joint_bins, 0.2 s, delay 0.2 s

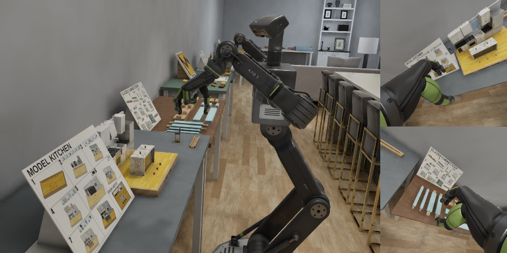R joints 114 106 -72 116 90 -95 18, 299 -498 318, 1 -1 -100, 98 -17 1, 43, tips 15 18 124, 24 75 126, 6 76 125, -10 40 66, -22 39 59. L joints 101 108 -64 115 92 -90 18, 302 502 309, -1 0 -100, -98 -18 1, 71, tips 15 -3 125, 24 -90 125, 6 -90 126, -10 -40 66, -22 -39 60. Torso joints 452. Base. Camera 131 1687 598, 14 -95 -28, -99 -16 4

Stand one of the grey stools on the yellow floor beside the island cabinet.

128 126 128 128 127 128 130 114 128 128 128 128 128 128 128 128 128 128 128 128 128 128 128 127 127 127 126 128 129 127 191 128 128 128 128 128 128 128 128 128 128 128 128 128 128 128 128 143 148 128
